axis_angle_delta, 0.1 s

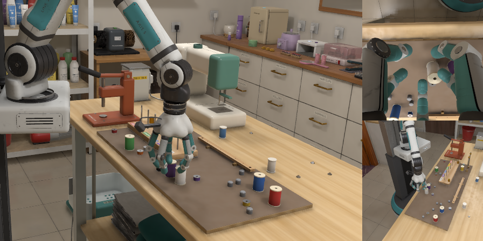R 436 -242 889, -1 0 -100, 62 79 -1, 56, tips 0 -39 146, 33 -11 146, 20 28 146, -20 28 146, -33 -11 146. Camera 179 -1447 1410, 21 93 -31, 98 -21 5

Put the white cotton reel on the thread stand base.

position: 1.8 1.7 -0.2; rotation: 0.06 -0.09 -0.99 4.0; gripper: 5.3; thumb: 0.0 0.5 0.0; index: -0.1 0.0 0.0; middle: 0.0 0.0 0.0; ring: 0.0 0.0 0.0; little: 0.1 0.0 0.0
